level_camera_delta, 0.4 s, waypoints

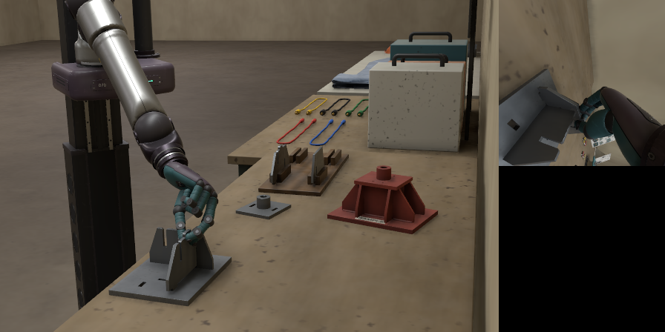R -118 438 1185, -19 71 -68, 96 -1 -28, 1, tips 15 37 124, 24 53 126, 6 53 126, -10 43 56, -22 42 51. Base. Camera 521, -1 26 97, 100 2 0

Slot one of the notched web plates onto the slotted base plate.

R499505500500500500499t500505498i500498499m500497499r500500500l501500500 B500500500
